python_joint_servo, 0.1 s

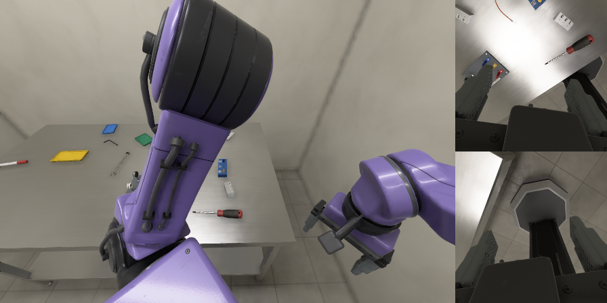R joints 153 7 57 108 130 76 -136, 358 25 268, 0 0 -100, 0 -100 0, 94. L joints 156 -14 -64 102 57 -97 -37, 345 502 365, 0 0 -100, 0 -100 0, 94. Torso joints 730. Base. Camera 104 65 653, 48 57 -67, 77 -64 0
right.servo_j([2.668, 0.118, 0.988, 1.885, 2.261, 1.331, -2.365])
right.gripper.move(0.094)
left.servo_j([2.728, -0.248, -1.116, 1.786, 0.997, -1.685, -0.647])
left.gripper.move(0.094)
torso.move(0.730)
base.move(0.000, 0.000, 0.000)

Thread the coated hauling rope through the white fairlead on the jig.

right.servo_j([2.669, 0.121, 0.987, 1.887, 2.261, 1.330, -2.365])
left.servo_j([2.729, -0.251, -1.116, 1.787, 0.997, -1.685, -0.646])
base.move(0.000, 0.000, 0.091)
